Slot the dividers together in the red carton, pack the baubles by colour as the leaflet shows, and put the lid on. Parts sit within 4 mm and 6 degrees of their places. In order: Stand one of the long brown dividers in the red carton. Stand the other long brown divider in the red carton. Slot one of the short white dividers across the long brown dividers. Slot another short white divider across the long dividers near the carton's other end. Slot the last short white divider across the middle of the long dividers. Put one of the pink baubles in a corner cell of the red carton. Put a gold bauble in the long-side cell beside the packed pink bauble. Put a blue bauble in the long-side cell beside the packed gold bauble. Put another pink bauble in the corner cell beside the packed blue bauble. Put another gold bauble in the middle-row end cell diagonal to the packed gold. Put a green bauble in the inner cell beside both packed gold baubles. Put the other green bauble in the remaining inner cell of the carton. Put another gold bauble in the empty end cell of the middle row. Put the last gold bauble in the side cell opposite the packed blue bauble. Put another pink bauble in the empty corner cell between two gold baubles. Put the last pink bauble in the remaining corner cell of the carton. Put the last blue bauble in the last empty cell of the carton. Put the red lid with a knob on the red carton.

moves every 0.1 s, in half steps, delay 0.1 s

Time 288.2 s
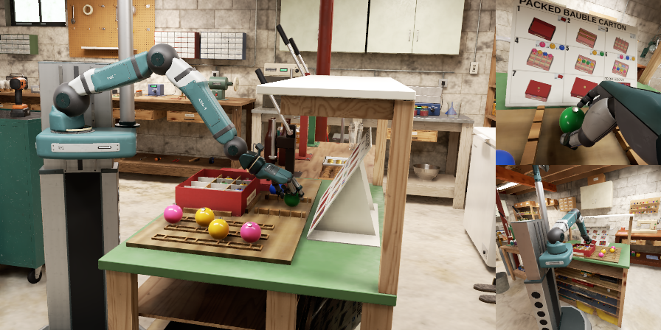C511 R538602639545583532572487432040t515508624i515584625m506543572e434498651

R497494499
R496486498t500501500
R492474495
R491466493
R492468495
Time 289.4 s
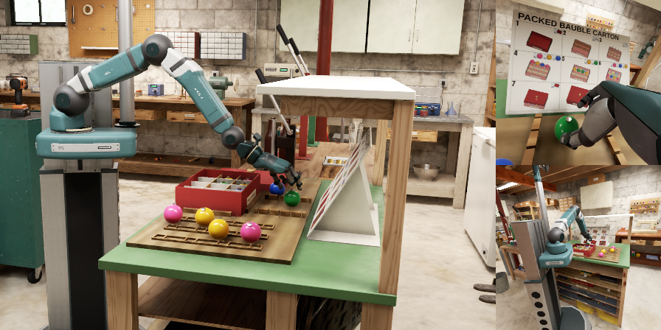C511 R536594638546583532572487431040t515509624i515584625m506543574e431491650

R501498502491492505500t500511500i500488500
R502496503489490509500t500510500i500488500
R504496502487488510500t500509500i500495500
R504496502487488510500t500508500i500495500
R502496503487488510500t500503500i500496500
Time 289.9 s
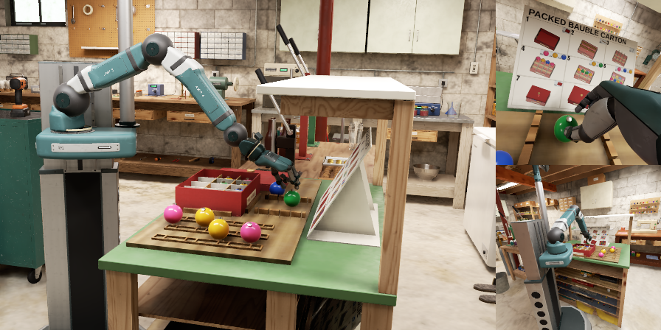C511 R536593638536589527579486440016t515525625i515569625m506543574e431491651

R505494504487486510500i501498500
R505496504487486510500t501504499i501494499m500500499
R504496502487486510500t500501500i500499500m500500501
R502496503489486509500t501504499i500496499m500500499
R503496505488486507500t500500501i499502500m500500501
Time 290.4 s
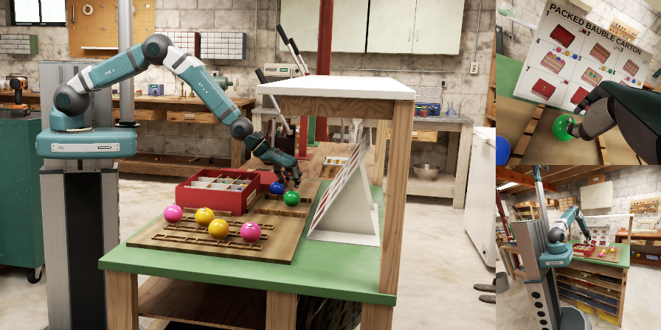C511 R537592639525595519587487452011t515528624i515564625m506543574e431491652

R503498505489486509500
R504496502489486509500t500499500
R504496502489486509500
R505496504489486509500
R505496504489486509500
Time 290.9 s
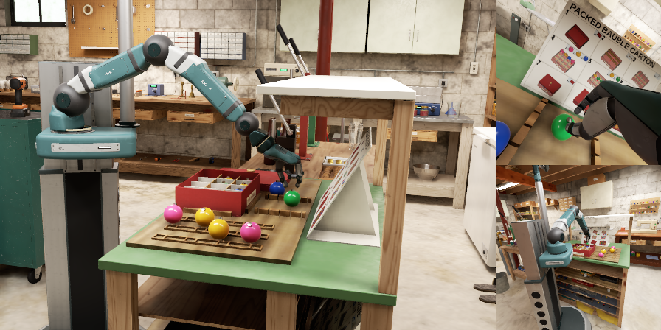C511 R538592640516598512593489464012t515528624i515566625m507543574e432492652

R502496503489486509500
R502496503489484509500
R504496502489484509500
R502500503489486509500
R502506503492488507500
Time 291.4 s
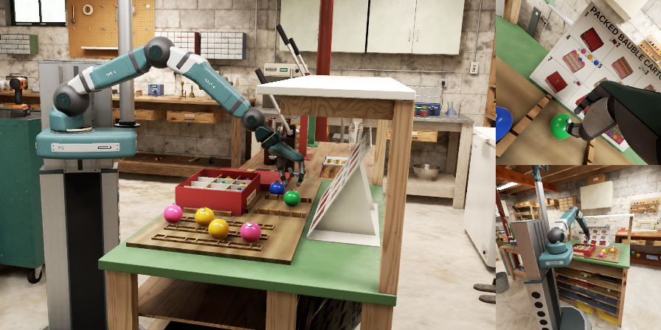C511 R538591640506600503598494479012t515528624i515566625m507543574e433494653

R501512502495492503500
R500508500497496502500
R500502500
hold
hold
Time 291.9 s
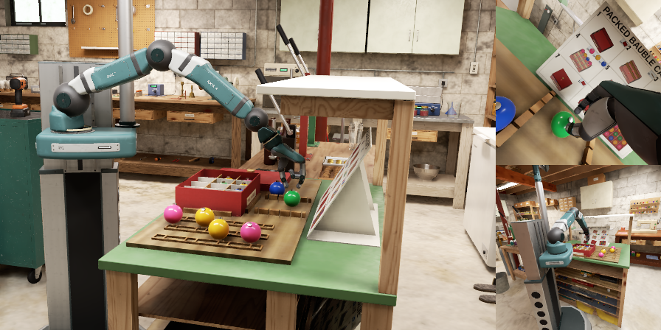C511 R538593640503600499599497484012t515528624i515566625m507543574e433495653

hold
R501508502t500505500i500497500
R503514501
R503514501i500496500
R500508500t500504500i500496500
R500504500t500503500
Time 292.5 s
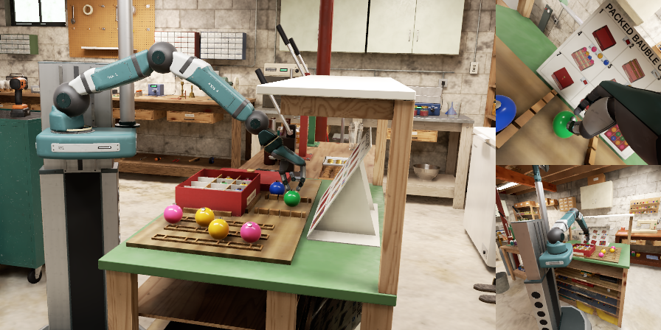C511 R539596641503600499599497484006t515532624i515563625m507543574e434497653

Rt500498500i501496500
R500504500i500496500
Ri500496500
hold
Rt500504499i500498499m500500499
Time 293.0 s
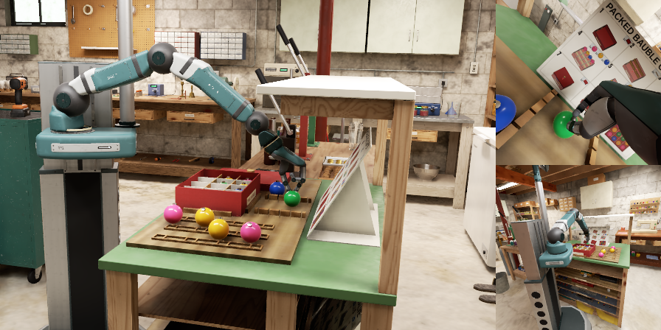C511 R539596641504600499599496484005t515531624i516558625m507543574e434497653

Rt501506499i501497499m500500497
hold
Rm500500497
Rm500500497
Rm500500497
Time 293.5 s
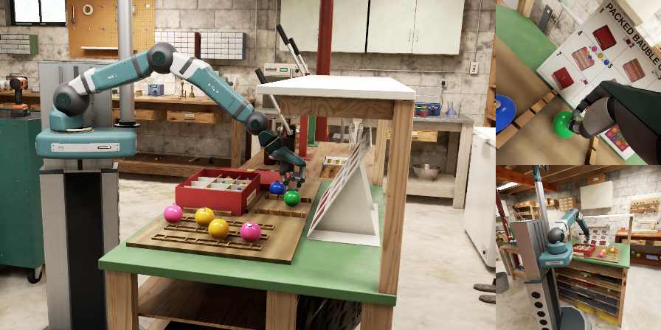C511 R539596641504600499599496484003t515533624i516558625m507544570e434497653

hold
Rm500500497
hold
R498502501
R498500501
R499496498
R499480498t500505499i500495498
R500458500
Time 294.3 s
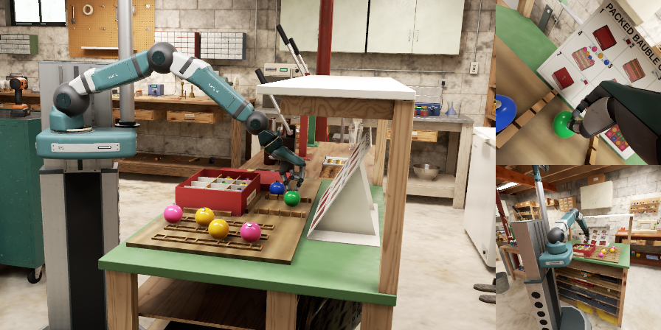C511 R539595640503600499599497484002t515534624i516558625m507544567e434496653

R497430502
R494408501
R490398499
R486396499
R477398500
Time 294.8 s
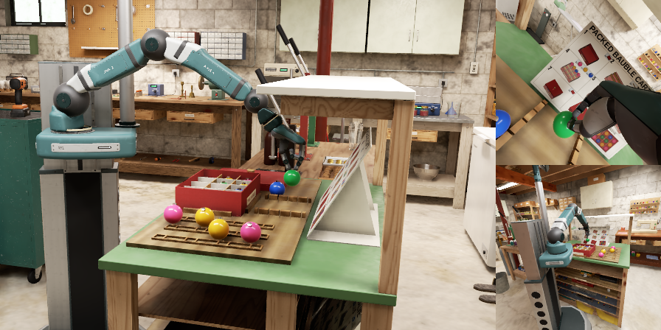C511 R537573640504600499599496484002t515534624i516557625m507544567e426483654

R466400502
R447412501501502502500
R428430501
R411460499500502500500
R398484500500504500500
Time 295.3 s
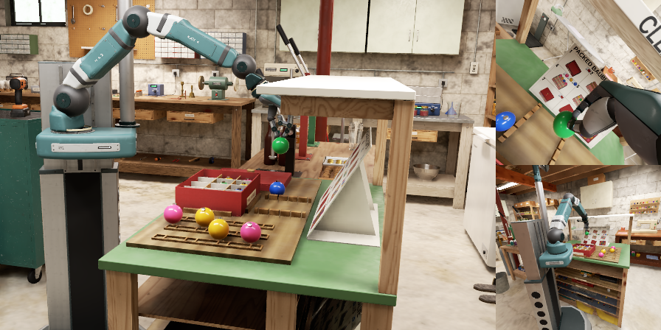C511 R524550641504600499598496483002t515534624i516557625m507544567e409465656

R394496502
R394500502499504503500
R394502502
R398502500499504503500
R416504499501504502500
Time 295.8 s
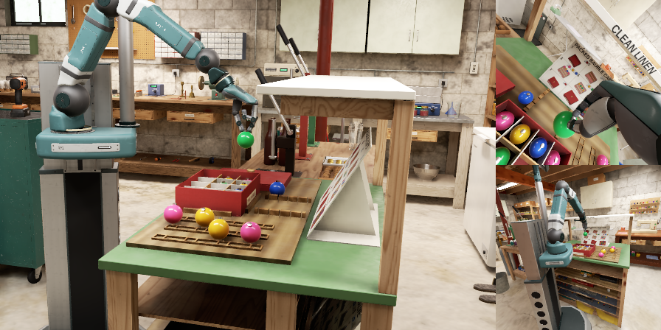C511 R495549641504600499598495480002t515534624i516557625m507544567e387452659

R437514500
R456542500499502503500
R469570499
R481590500501502502500
R488602500
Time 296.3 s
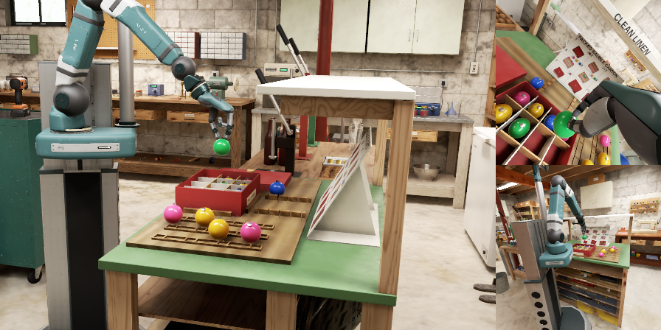C511 R481560641504600499597496478002t515534624i516557625m507544567e386452659

R492606498
R495604499
R496594500
R496580500
R497558499
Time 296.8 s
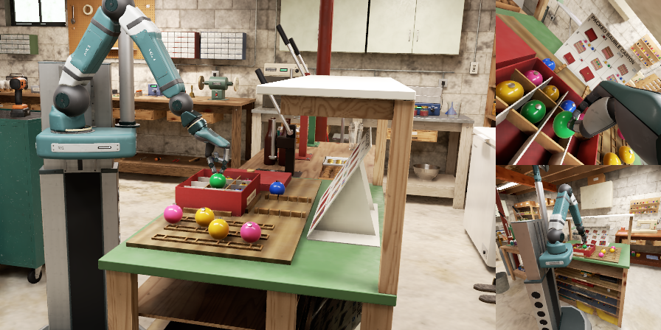C511 R479587641503600499597497477002t515534624i516557625m507544567e405462654

R500534500
R500516500
hold
hold
Ri500497500
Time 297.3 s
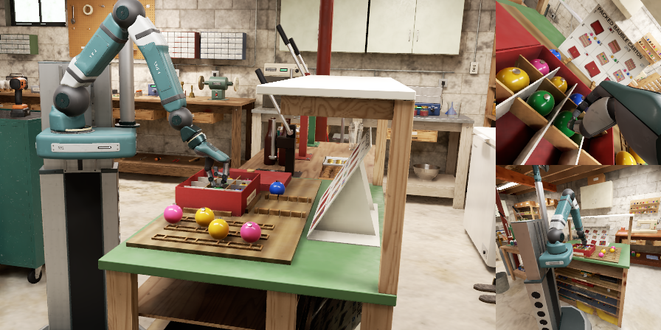C511 R479594641503600499597497477002t515534624i516557625m507544567e408465653

hold
hold
Rt500505499i501494498
hold
Rt501504499i501496499
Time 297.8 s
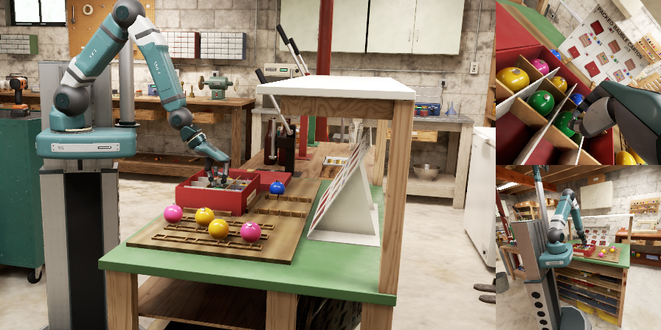C511 R479594641503600499597497477001t515534624i516557626m507544567e408465653

Rt500502500i500499500
R500498500t500499500i499502501
Rt500497500i499504500
Rt500495500i499505500
Rt500484500i499517499m500500502
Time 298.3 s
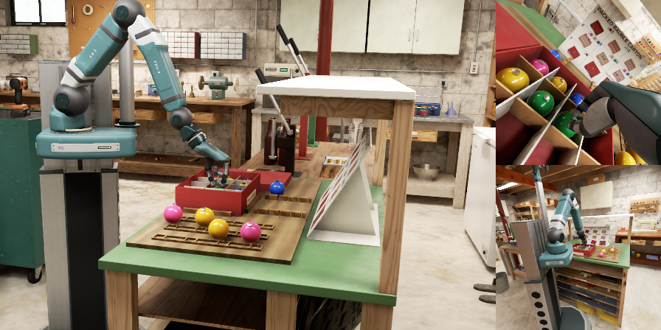C511 R479594641503600499597497477004t515532624i516559626m507544567e408464654

Rt500474500i499527499m500500505
Rt501479500
Ri500514500m500500505
Rt500486500i500515500
Rt500483500i500517500
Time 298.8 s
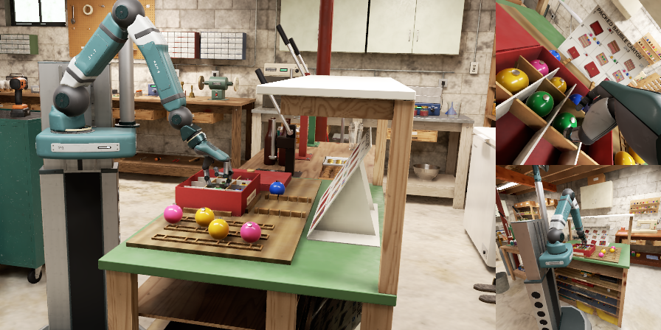C511 R479593641504600499597496477026t515518624i515575625m507543573e408464654

Rt500481500i500519500m499500501
Rt500479499i500521499
Rt500478499i500523499m500500501
Rt500476498i499525498
Rt500475498i499527498
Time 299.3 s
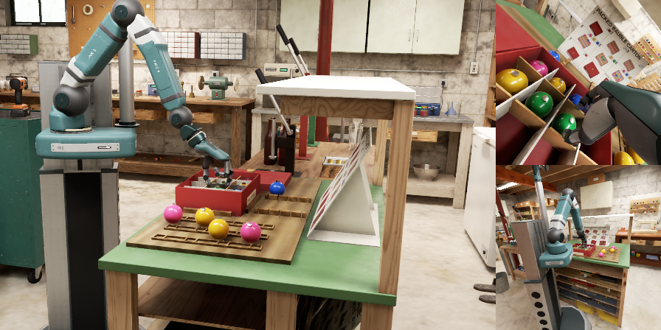C511 R479593641504600499597496477029t515516624i516576625m506543574e408464654

Rt500474498i499529497
Rt500476497i499507499
Ri500489501
Rt500478497i500485502
Rt501478497i500489501
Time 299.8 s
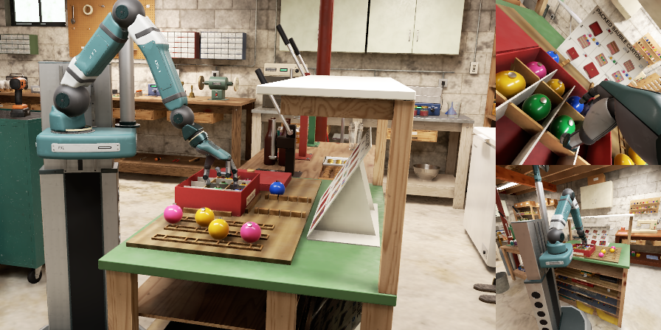C511 R481593641504600499597496477044t515508624i515592625m506543574e408464654

Rt501479497
Rt501480496
Rt501481496
Rt501482496
Rt500484497
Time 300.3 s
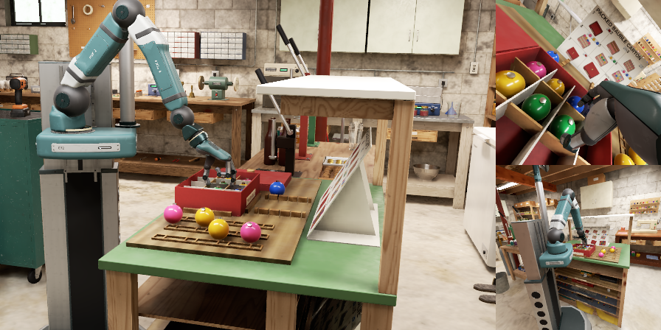C511 R481593641504600499597496477042t515508623i515587625m506543574e408464654

R488504503t500486497
R489488502
R489470497t504487498
R497450476499504498500t502500502
R503444450499510498500t500509504
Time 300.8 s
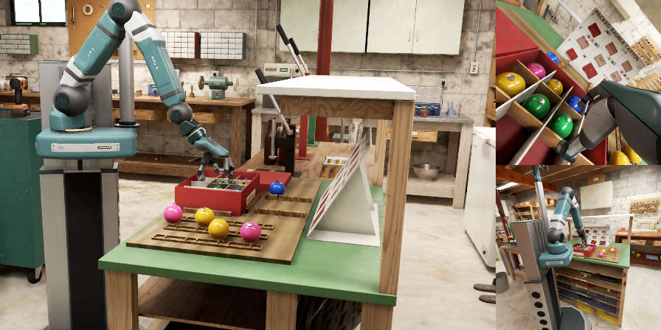C511 R479587639504600499597496476054t518497621i515587625m506543574e403461654

R505462423498514497500t498510503
R505486402496518498500t498507502
R504502393495520496500
R502510390495518496500
R502512390495518496500
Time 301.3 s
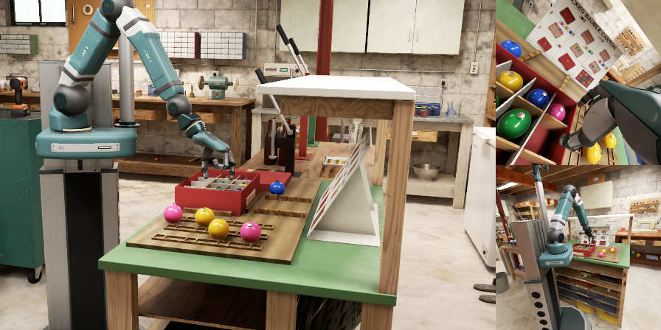C511 R481583614506600496592492461044t516506624i515587625m506543574e402462645

R502514390495518496500
R502516390495516496500
R502516390494514497500
R502518390494514497500
R501520392494514497500
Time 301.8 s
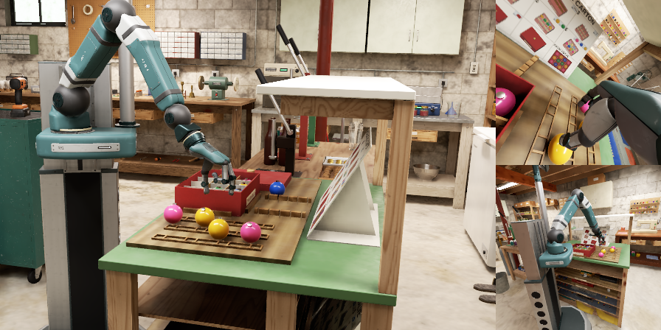C511 R482587584508599491585488448044t516507624i515587625m506543574e406470632

R502522397494512497500
R501524407495512496500
R500524430496508498500
R500522456497504499500
R498514480
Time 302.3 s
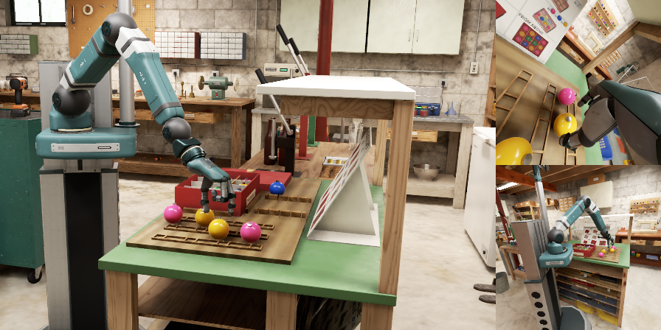C511 R483593563509599487580485441044t516507624i515587625m506543574e409479622

hold
R499500498
hold
hold
R502510499
R501522497
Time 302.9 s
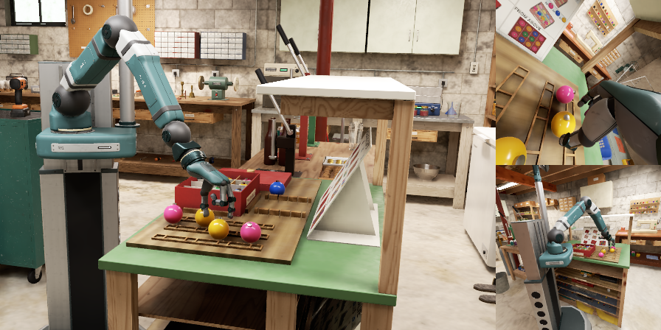C511 R483594563509599486579485441044t516507624i515587625m506543574e409481621

R502528496
R503530498
R502526499
R499522498
R499512498
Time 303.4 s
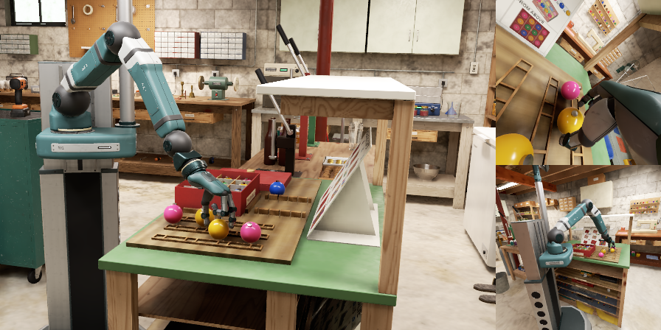C511 R484602562509599486579485441044t516507624i515587625m506543574e412486619

hold
hold
Rt499504500i500494500
hold
Rt500504500i500494500
Rt500504500i500495500
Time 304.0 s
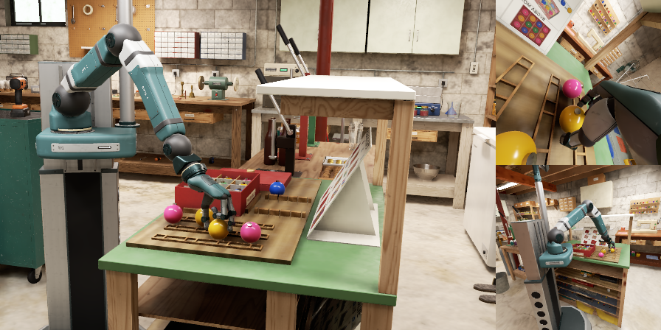C511 R484603562509599486579485441038t515510624i515582625m506543574e412486619

Ri500495500
Rt500503500i500495500
Rt500499500i500499500
Rt501504500i501496500m500500499
Rt501505500m500500497
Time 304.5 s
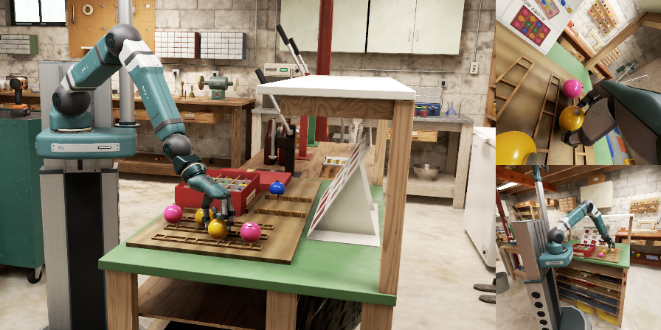C511 R484603562509599486579485441035t515511625i515578625m506543574e412486619

Rt501506500i501495500
Ri500494500m500500497
Rt500505499m500500497
R500500500m500500497
Rm500500497
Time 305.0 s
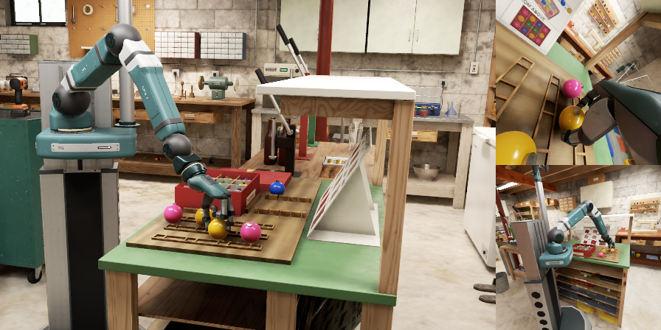C511 R484602562509599486579485441033t515513624i515577626m507544570e412486619

hold
Rm500501498
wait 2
R500494500503504498500
R499490498507510496500
R498492497512516493500
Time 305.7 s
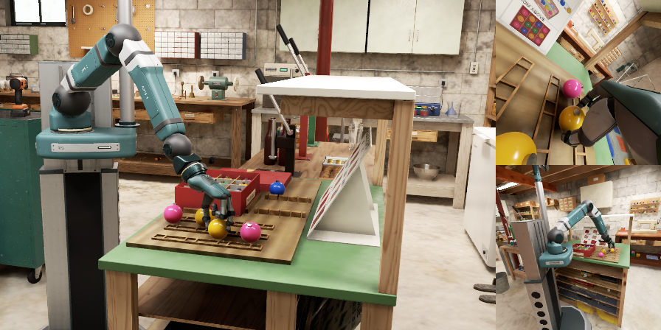C511 R484602562510599488578485439034t515512624i515577626m507545567e412485619

R497496495518520492500
R499498494520524491500
R498500497520524491500
R498500497519524489500
R497500495519524489500
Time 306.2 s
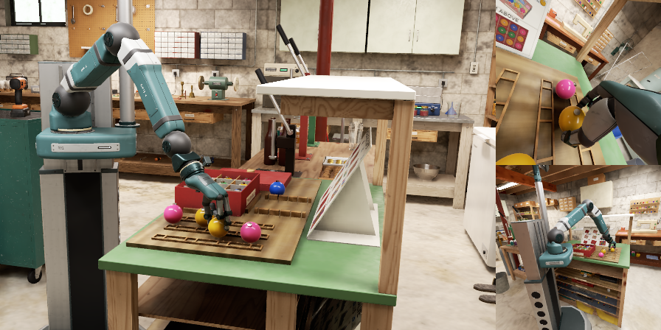C511 R484601561517599502563491423034t515512624i515577626m507545567e411485618

R496500493520524491500
R495500496518524492500
R495502496518524492500
R496504498517524493500
R496508498512518493500
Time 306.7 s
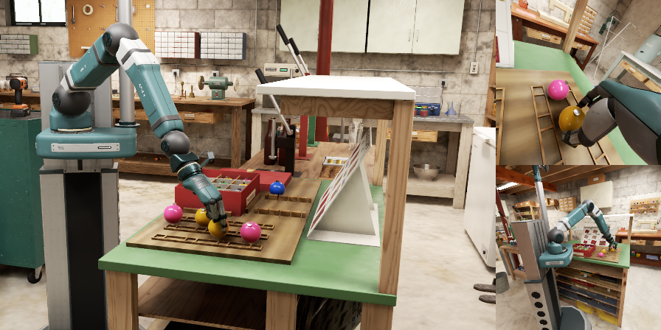C511 R483601561528595514542501409034t515512624i515577626m507545567e411486617

R499510498507512496500
R500506500503506498500
Rt499506500
hold
hold
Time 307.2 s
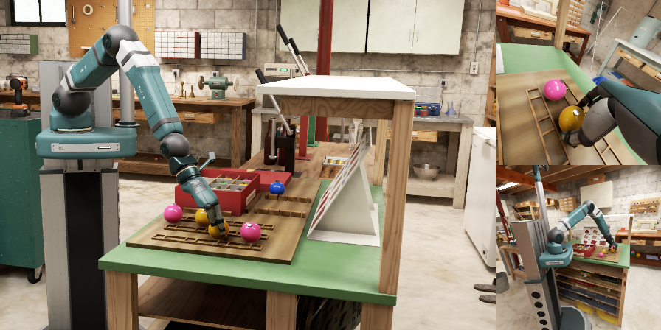C511 R483603561532593517535505407034t515512624i515577626m507545567e411487616

Rt500503500i500497500
Rt501500500i500499500
Rt501498500i500502500
Rt500496500i500504500
Rt500495500i500505500
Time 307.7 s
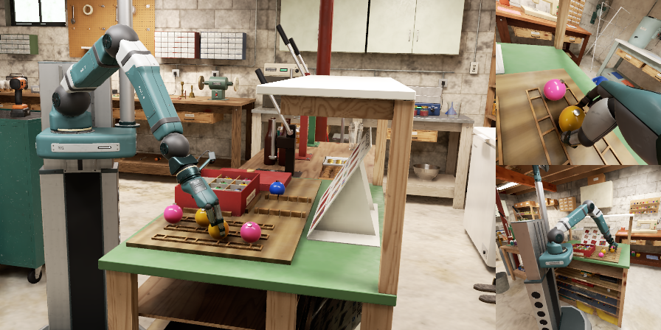C511 R483603561532593517536505407037t515510624i515579626m507545567e411487616

Rt500497500i500506500m500500501
Rt500501500i500503500m500499504
Rm500499505
Rm500499505
Rm500500504
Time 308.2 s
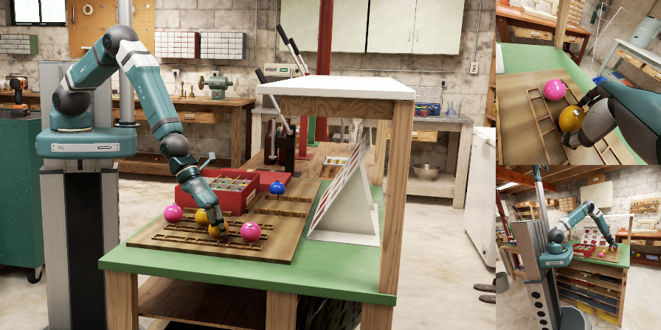C511 R483603561532593517536505407039t515509624i515584626m506543571e411487616

R497496499
R497490499
R496480498
R494470497
R494466497
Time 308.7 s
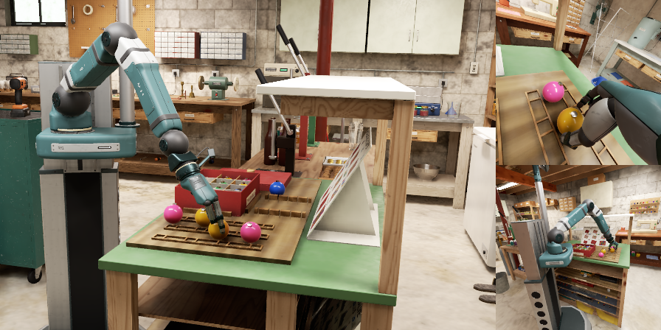C511 R483599560532593517535505407039t515510624i515584626m506544574e409484617

R496468498
R497478499500502500500
R497492499
hold
hold
hold
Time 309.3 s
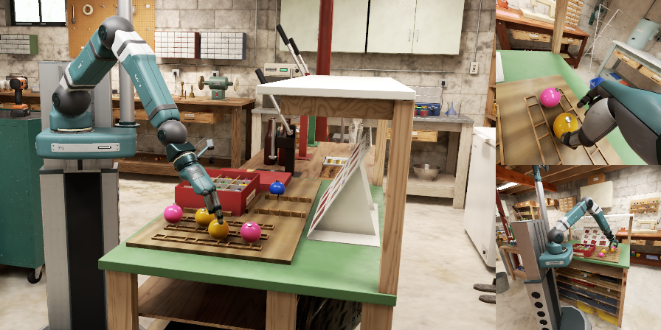C511 R482594560532593516535505406039t515510624i515584626m506544574e407481618

R501498502498496504500t500512500i500490499
R503496501494490506500
R504496502492486507500t500511500i500489500
R504496502492486507500t500509500i500489500
R504496502491484508500t500499500i500498500
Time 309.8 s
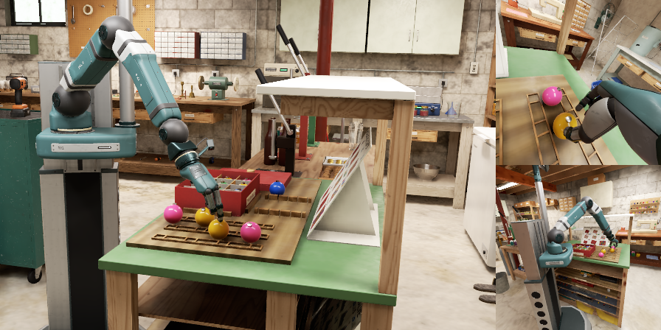C511 R482593560526596514543502410021t515522624i515572626m507544574e408481619

R504496502491484508500t501504499i501495499m500500498
R504496502492484510500t500504500i500497500m500500501
R502496503492484510500t500504500
R502496503491484508500t500503500
R504496502491484508500t500502499i500497499m499500500
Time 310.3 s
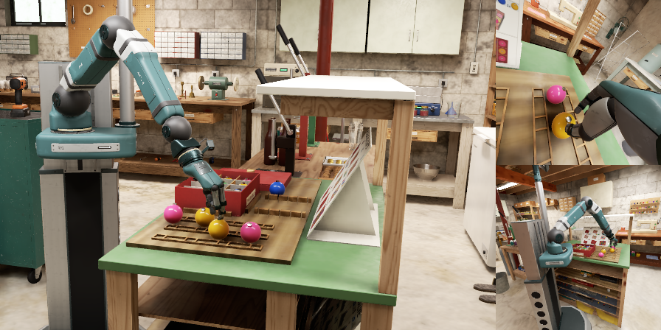C511 R483593561516598509557499418014t515526624i515567625m507543574e408481620

R504496502491484508500t500505499i501495499m500500497
R503496505491484508500t500501500i500498500m500500499
R503496505491484508500t500503500i500496500m500500498
R504496502492484507500m500500497
R504498502492484507500t500499500i500502500m500500502
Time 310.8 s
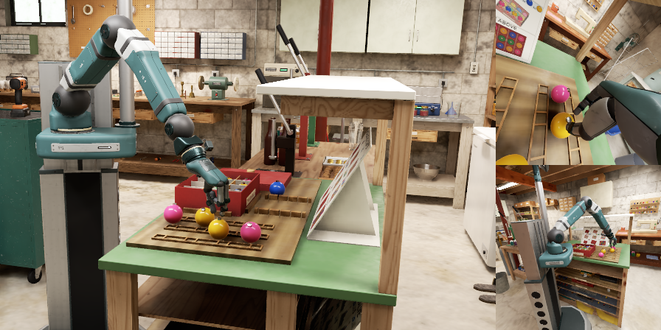C511 R483592561508600502569496427007t515530624i515562625m506543572e408480621

R502500503492484507500t500498501m500500502
R502504503494488506500
R501510502496492505500m500500501
R500510500
hold
